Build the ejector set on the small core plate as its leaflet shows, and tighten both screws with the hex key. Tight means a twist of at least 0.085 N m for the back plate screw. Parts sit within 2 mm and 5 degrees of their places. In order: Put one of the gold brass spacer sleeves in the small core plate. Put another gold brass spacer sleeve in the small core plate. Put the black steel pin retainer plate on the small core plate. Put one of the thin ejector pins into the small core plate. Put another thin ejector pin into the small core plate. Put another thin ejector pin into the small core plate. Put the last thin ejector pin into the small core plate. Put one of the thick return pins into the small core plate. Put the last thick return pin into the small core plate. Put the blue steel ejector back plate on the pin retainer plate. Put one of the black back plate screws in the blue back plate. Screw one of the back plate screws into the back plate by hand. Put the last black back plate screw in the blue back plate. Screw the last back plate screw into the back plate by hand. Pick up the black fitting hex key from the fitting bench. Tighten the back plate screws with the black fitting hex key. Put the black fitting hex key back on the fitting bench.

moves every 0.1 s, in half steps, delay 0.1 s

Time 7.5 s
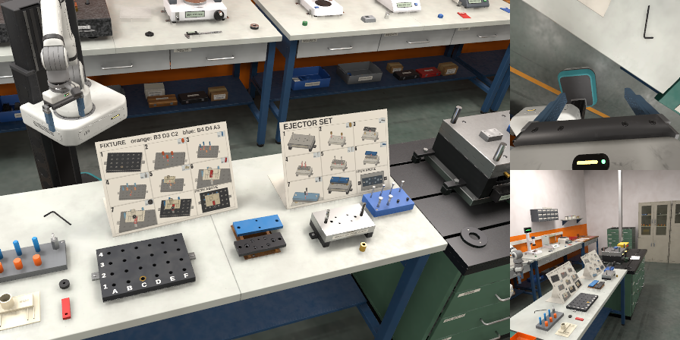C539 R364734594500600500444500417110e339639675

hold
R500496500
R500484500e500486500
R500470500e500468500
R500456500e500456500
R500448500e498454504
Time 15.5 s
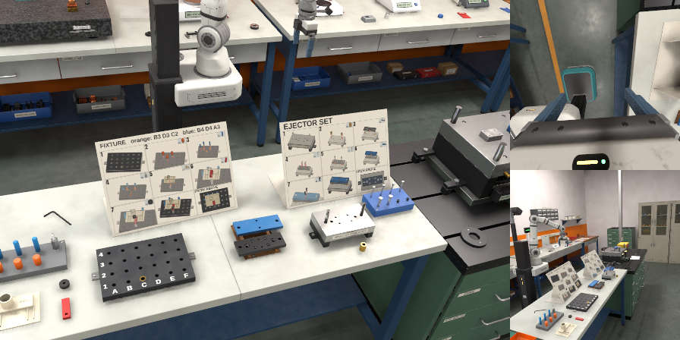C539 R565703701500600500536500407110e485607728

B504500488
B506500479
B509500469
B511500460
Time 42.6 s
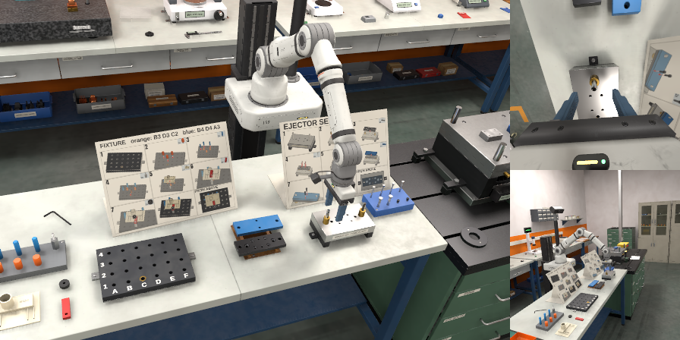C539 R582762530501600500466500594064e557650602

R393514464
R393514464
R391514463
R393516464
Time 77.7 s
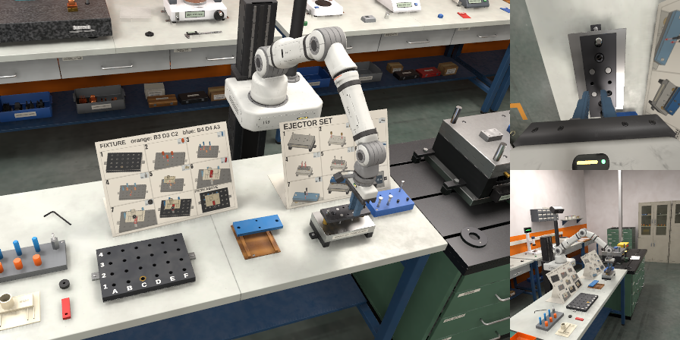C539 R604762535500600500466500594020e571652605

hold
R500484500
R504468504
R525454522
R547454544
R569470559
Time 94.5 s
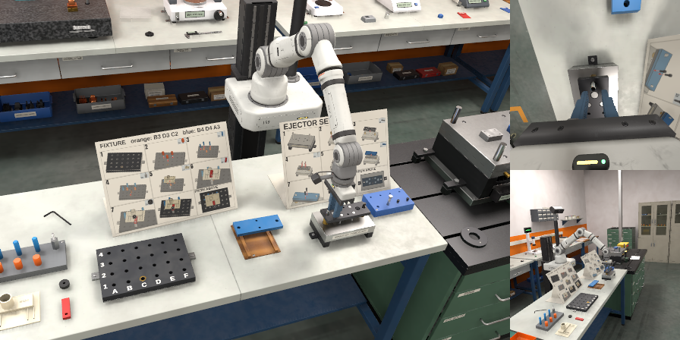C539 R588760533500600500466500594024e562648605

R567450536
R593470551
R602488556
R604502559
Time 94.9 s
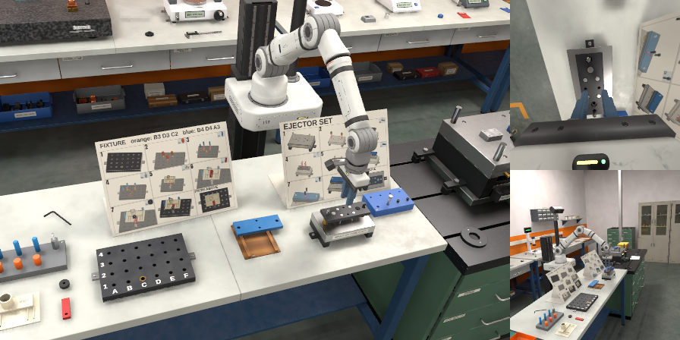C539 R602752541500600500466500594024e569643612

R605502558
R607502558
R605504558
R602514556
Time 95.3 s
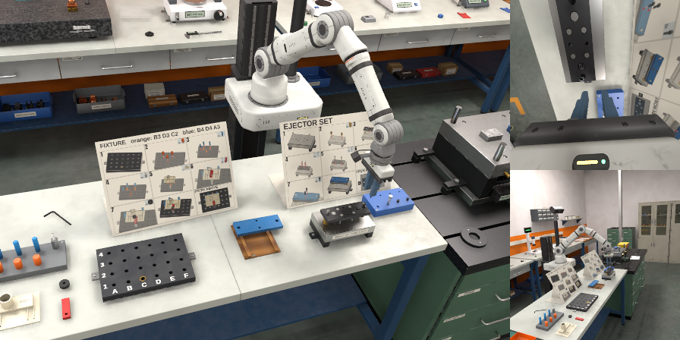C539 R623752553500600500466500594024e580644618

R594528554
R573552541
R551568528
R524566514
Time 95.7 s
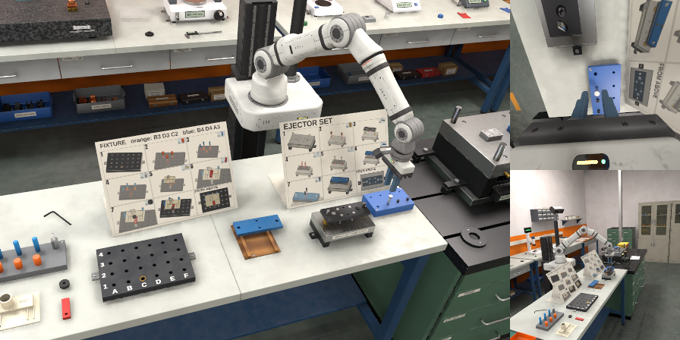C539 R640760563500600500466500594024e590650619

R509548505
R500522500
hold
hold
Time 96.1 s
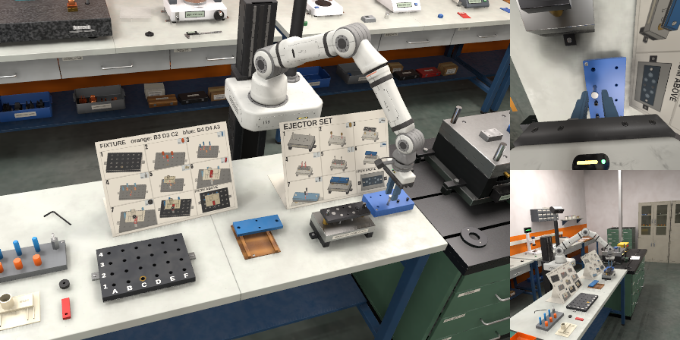C539 R642768564500600500466500594024e592654618

R499500502
R499500502500500500476
hold
hold
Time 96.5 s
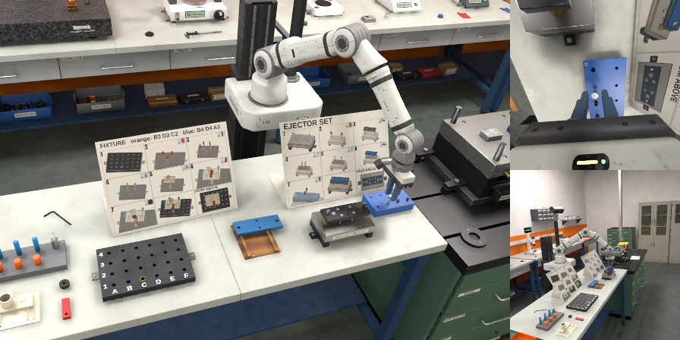C539 R642768564500600500466500594016e592654618

hold
hold
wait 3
R500482500
R500460500
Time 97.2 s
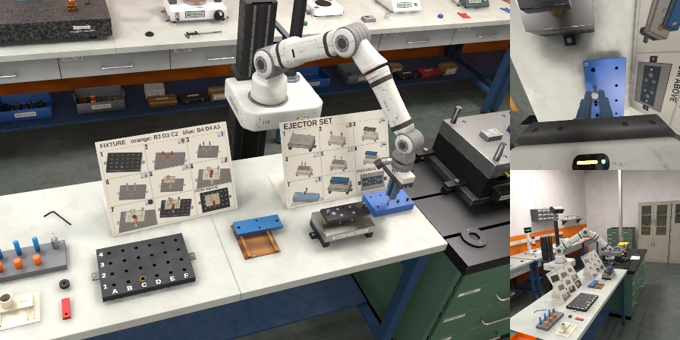C539 R642768564500600500466500594012e592653618

R500428500
R495410497
R471410478
R440426459
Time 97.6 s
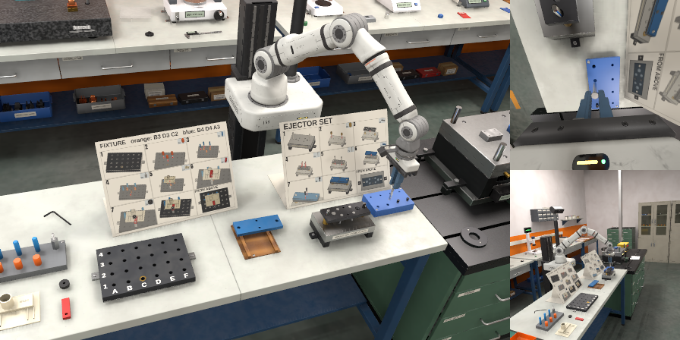C539 R640751563500600500466501594012e587645622

R421440444
R413450441
R413454441
R412460440
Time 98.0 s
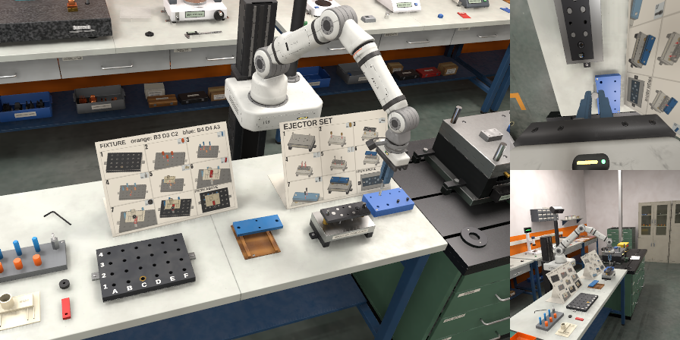C539 R624740551501600500466500594012e577640619

R416484444
R426516451
R452538467
R479544485
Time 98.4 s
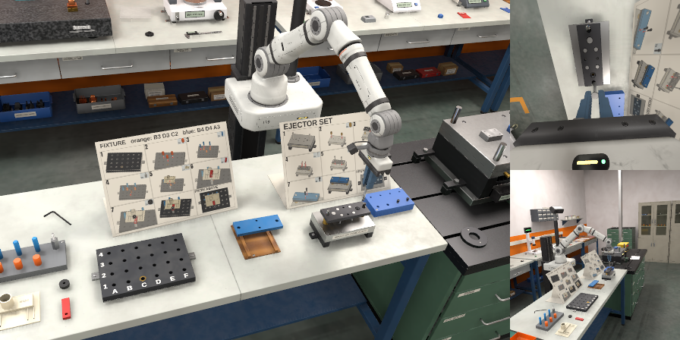C539 R609742540500600500466500594012e570642614

R495528497
hold
R500500500
hold
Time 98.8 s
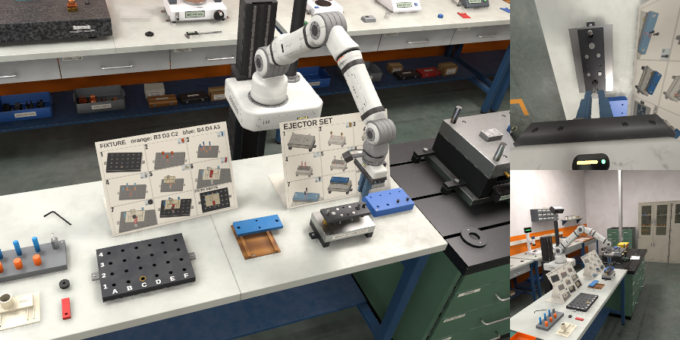C539 R608745540500600500466500594012e570643612

hold
hold
R500500500
R500504500
R500508500
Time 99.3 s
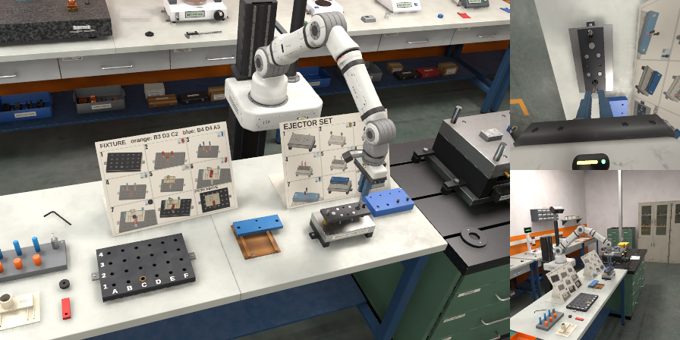C539 R609746540500600500466500594012e570644612

R499510502
R499512502
R499512502
R500508500
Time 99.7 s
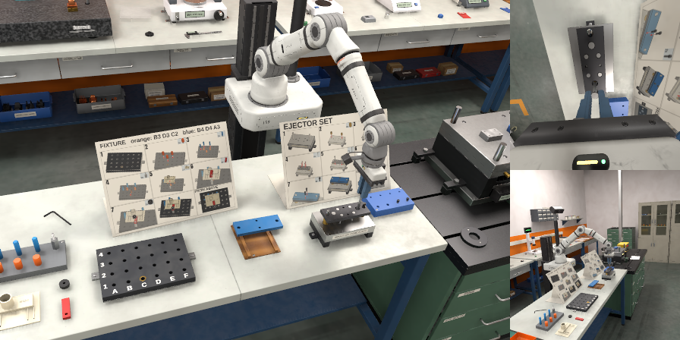C539 R608748540500600500466500594012e571644612

R500504500
hold
hold
R500512500
R500524500
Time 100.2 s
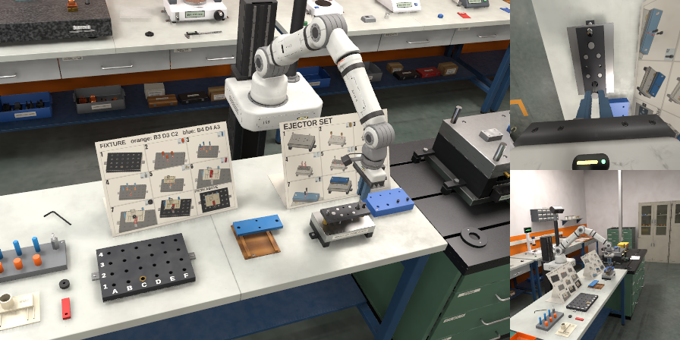C539 R608749540500600500466500594012e571645611

R500534500
R500536500
R500538500
R500538500
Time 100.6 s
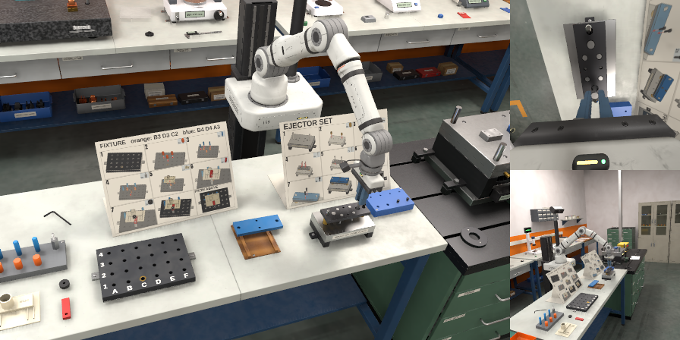C539 R608757540500600500466500594012e572648609

R502530501
R502522501
R502512501
hold
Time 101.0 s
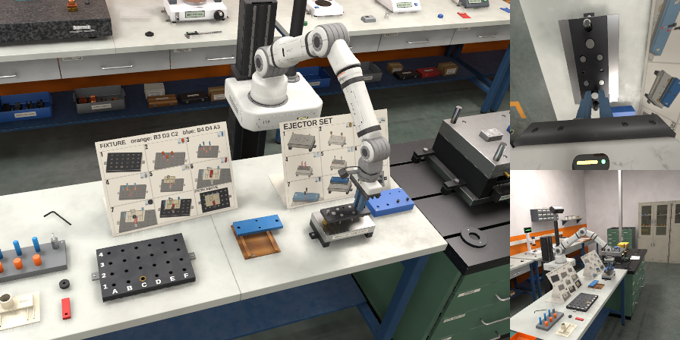C539 R608762540500600500466500594012e573651607

hold
hold
R502498501500500500512
hold
hold
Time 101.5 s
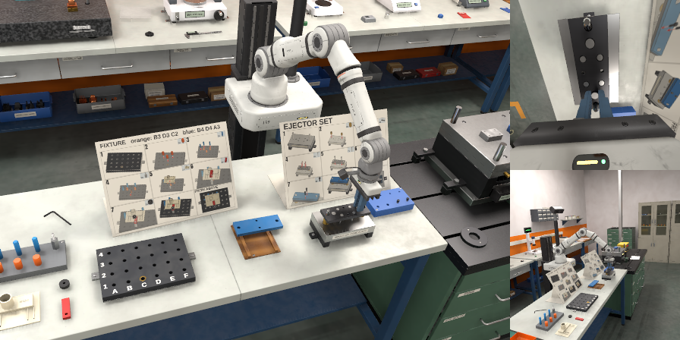C539 R609762540500600500466500594019e573651607

hold
hold
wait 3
R498484499
R496464500
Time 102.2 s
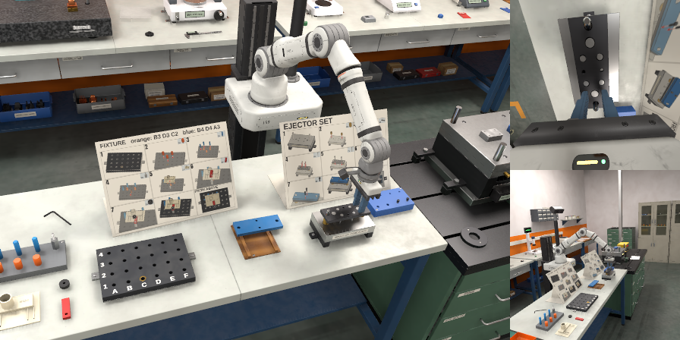C539 R609762540500600500466500594024e573650608

R482438500500502500500
R462426499500502500539
R432442493
R406474491
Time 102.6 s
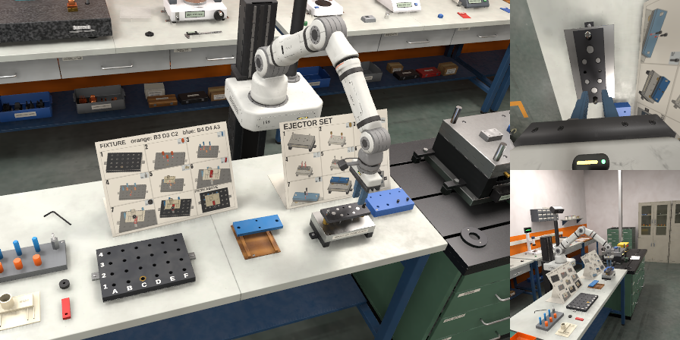C539 R604749539500600499467501594028e567643611

R394506492
R393522491
R394528493
R393530491
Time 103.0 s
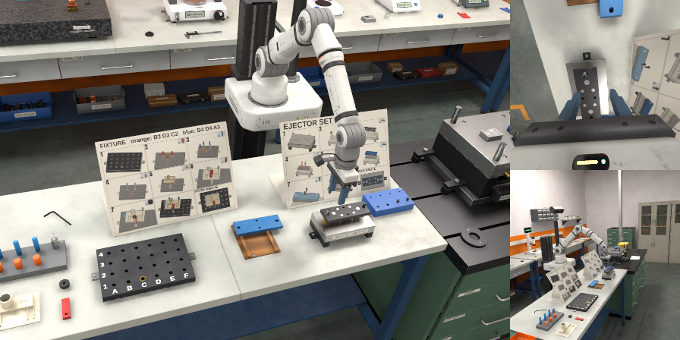C539 R582751537500600500467500594063e557640610

R394530492502502501500
R394532492
R394530492
R393530491
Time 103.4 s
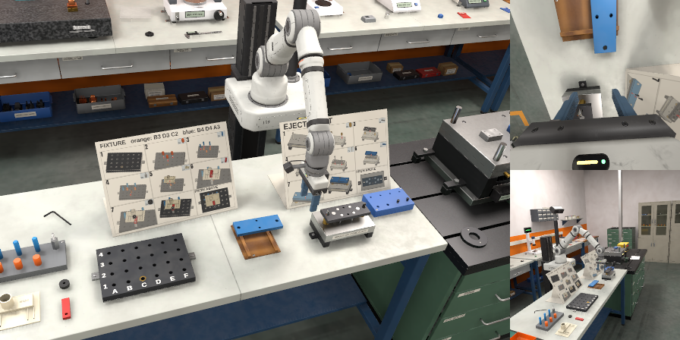C539 R561757535500600501468499595063e546642606

R394530493
R394532492
R401536493
R410542493
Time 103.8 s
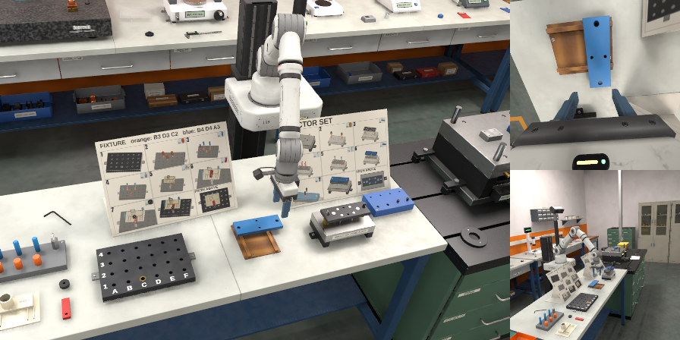C539 R539763533500600501468499595063e535646602

R437544495
R468538497
R491522500
hold
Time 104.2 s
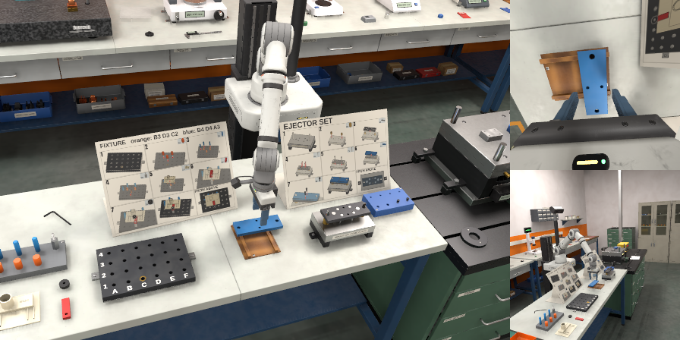C539 R528772532500600501468499595063e531650599

R500500500
hold
R500500500
R500508500498502499500
R502520501
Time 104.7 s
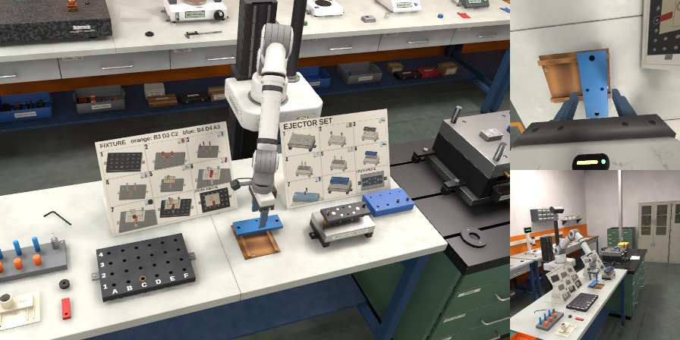C539 R528773532500600500468500595063e531651599

R502530501
R500534500
R500530500
R499524502
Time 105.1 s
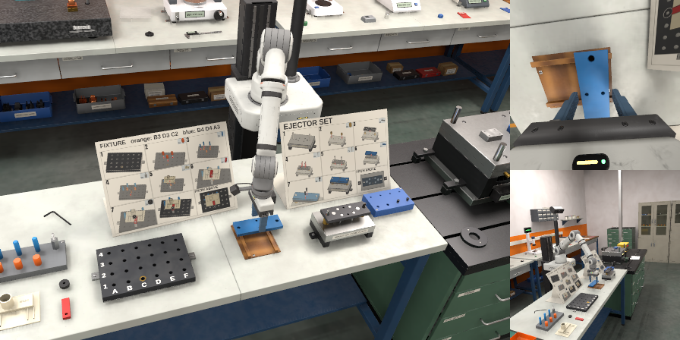C539 R528779532500600500469500595063e530654596

R500512500
hold
R500500500
hold
R502500501500500500460
R500500500500500500460
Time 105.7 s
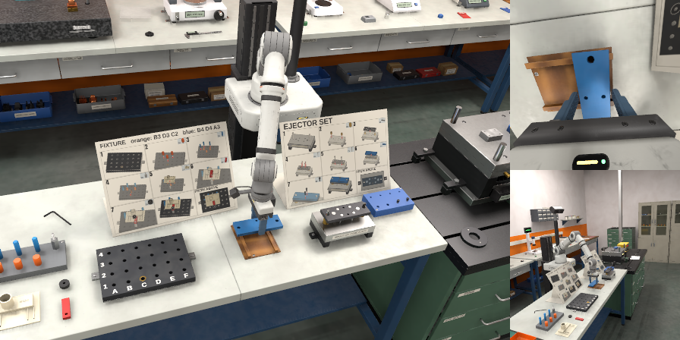C539 R528781532500600500469500595063e530655596

R500498500500500500460
R499498502500500500460
R499498502500500500490
R499498502500500500490
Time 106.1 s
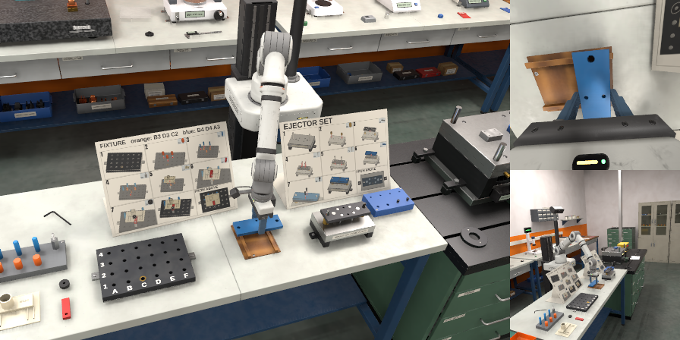C539 R528781532500600500469500595056e530655596

R499498502500500500490
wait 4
R500486500
R501468498
R510432498
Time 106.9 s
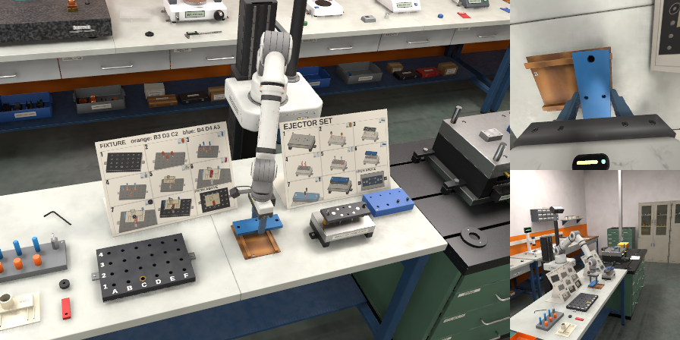C539 R528779532500600500469500595056e530654597

R521404499
R546394503
R570406504
R594432505
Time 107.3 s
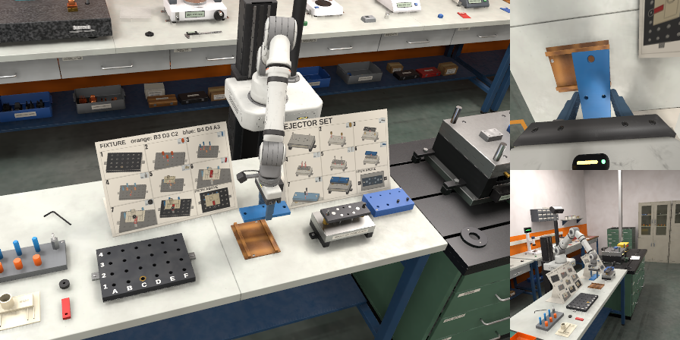C539 R537761532500600500469500595056e535643604

R607454505500498500500
R614468506
R615470507
R615470507
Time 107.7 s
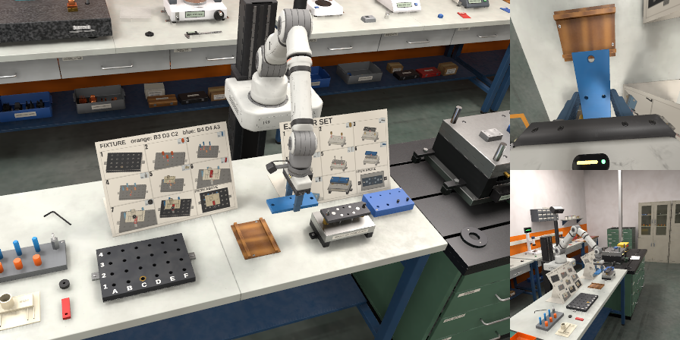C539 R559754534500600500468500595056e547640607

R615472507
R615472507500498500500
R614476506
R610488504
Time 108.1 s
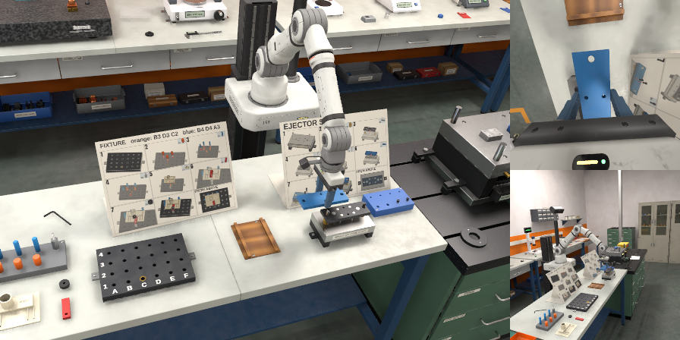C539 R583749535500600500467500594056e558641610

R600504506
R568524503
R534532504
R508524502
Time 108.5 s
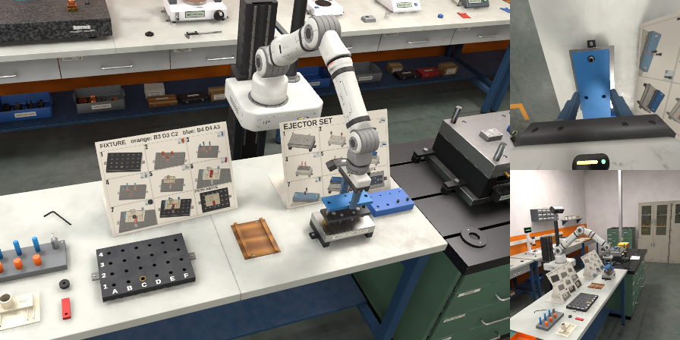C539 R598754536500600500467500594056e566646608

hold
hold
hold
hold
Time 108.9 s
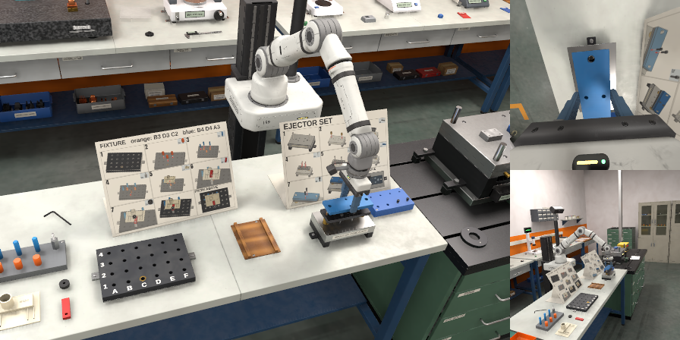C539 R598755536500600500467500594056e567647608

hold
R499498502
R497502501
R499504502
R500504500
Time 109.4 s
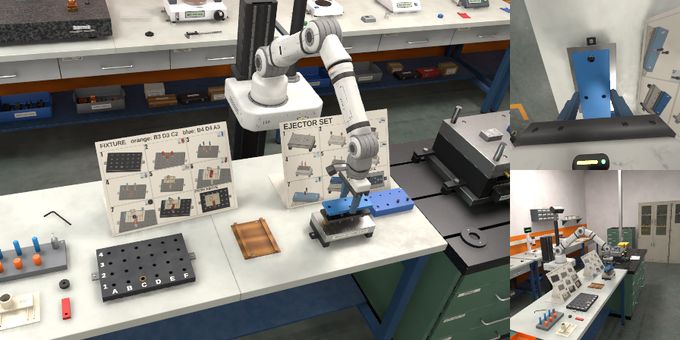C539 R598757536500600500467500594056e567647607

R500504500
R499504502
R499504502
R499504502
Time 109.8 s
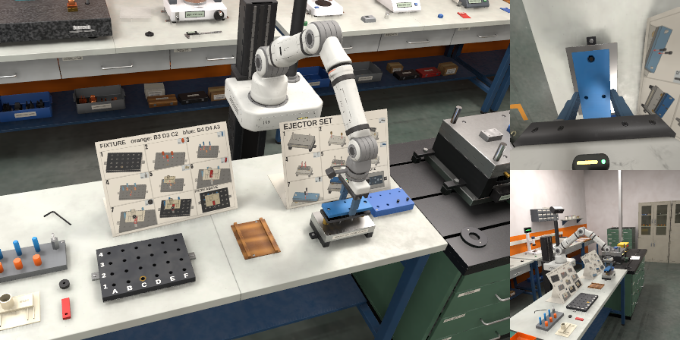C539 R598759536500600500467500594056e567648607

R500504500
R500504500
R500504500
R499504502
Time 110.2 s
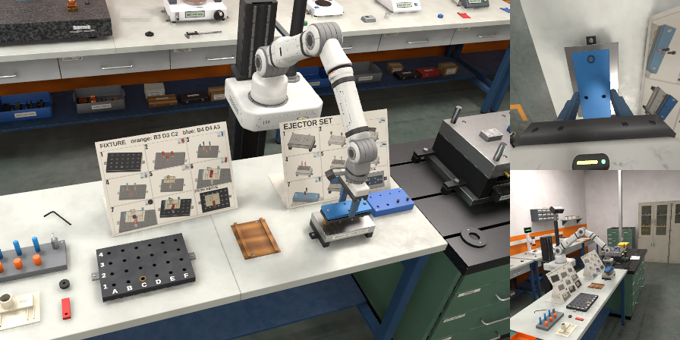C539 R598761536500600500467500594056e567649606

hold
hold
hold
R500500500500500500510
R500500500500500500509
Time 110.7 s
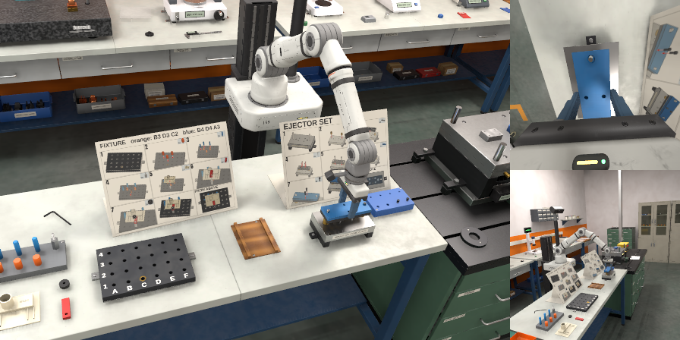C539 R598761536500600500467500594056e567650606

hold
hold
hold
hold
R499482502
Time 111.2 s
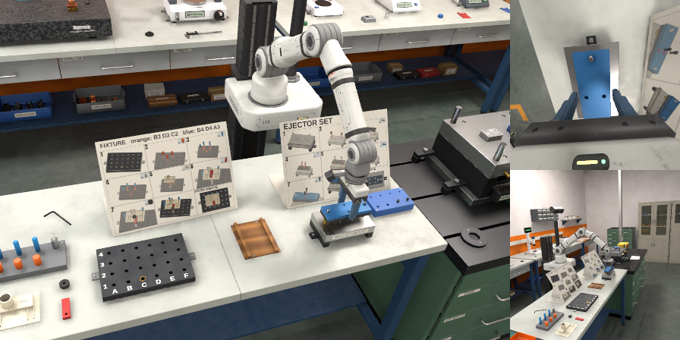C539 R598762536500600500467500594065e567650605

R504460504
R526440515
R550438530500500500460
R577470543500500500460
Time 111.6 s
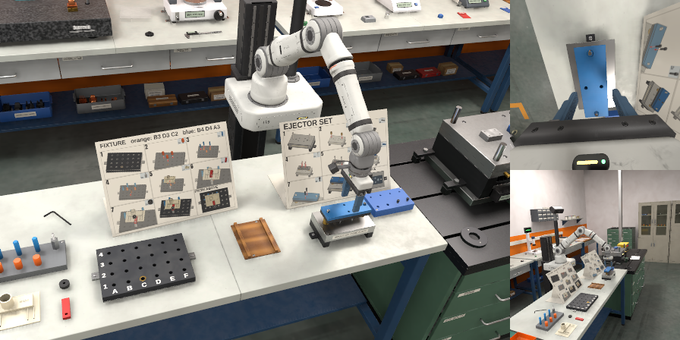C539 R603752539500600500467500594064e568645610

R593508551500500500460
R600534555502498501465
R600538555
R599540557
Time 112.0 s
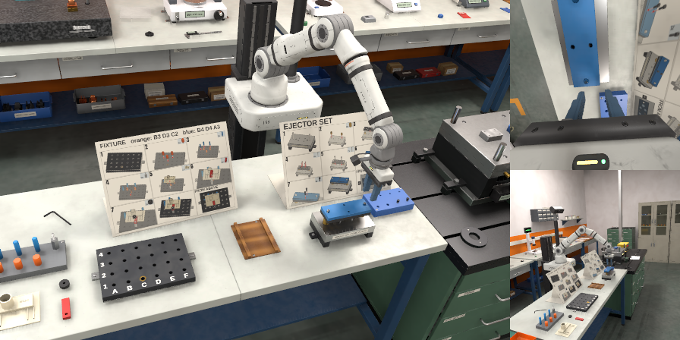C539 R622756550499600500466500594028e579647614

R599540557
R599540557
R596540553
R586550548
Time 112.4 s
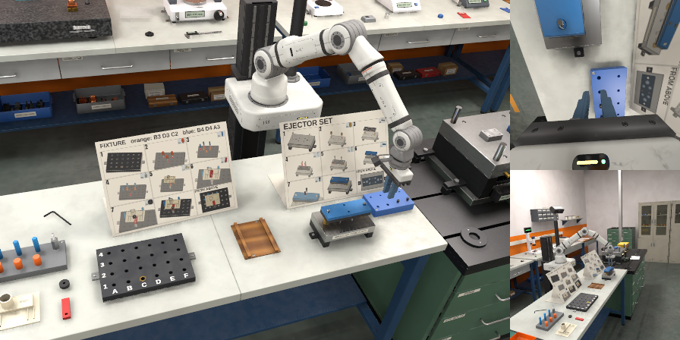C539 R642764562499600500466500594020e591653618

R568558539
R540554522
R516540508
R501522503
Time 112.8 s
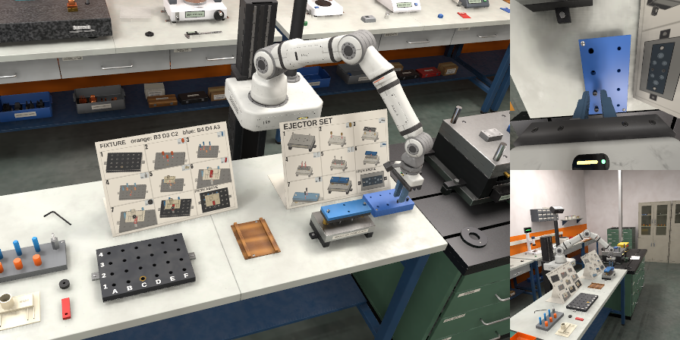C539 R652775567499600500466500594020e598661619

R499508502
hold
hold
R500498500500500500480
hold
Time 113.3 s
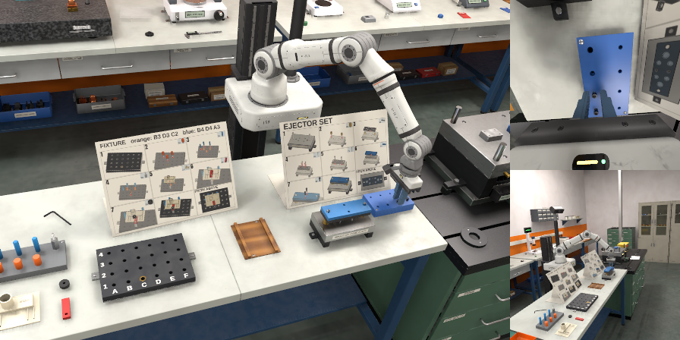C539 R652776567500600500466500594020e598661618

hold
R500500500
hold
hold
R500488500
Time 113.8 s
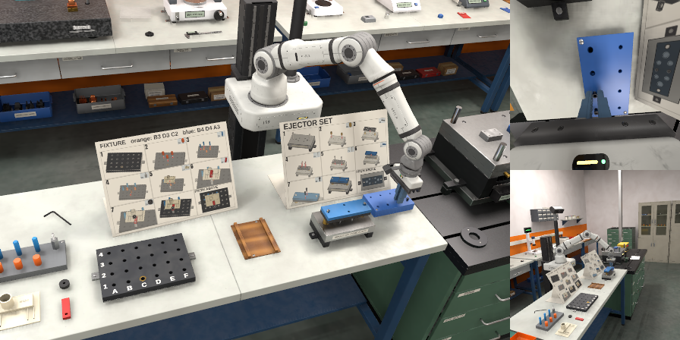C539 R652776567500600500466500594009e599661618

R500472500
R500448500
R494432499
R467432486
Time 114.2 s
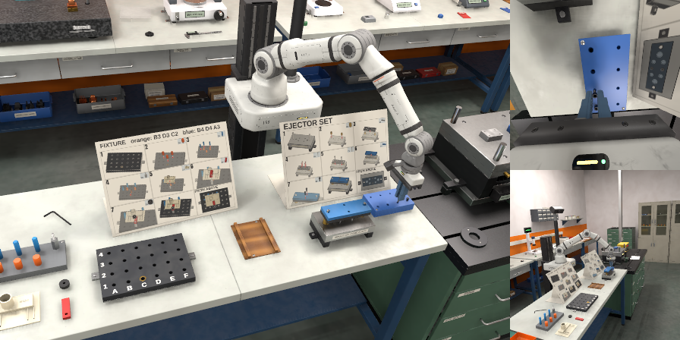C539 R652769567500600500466500594009e596656620

R437444470
R415458459
R408466456
R408470456
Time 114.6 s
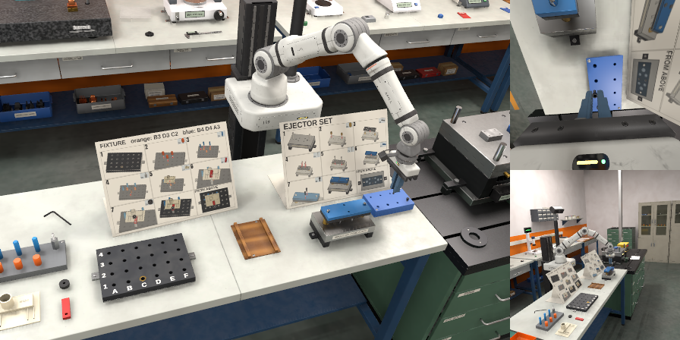C539 R639758561500600500466500594009e586648619

R408470456
R406470455
R405470457
R405470457
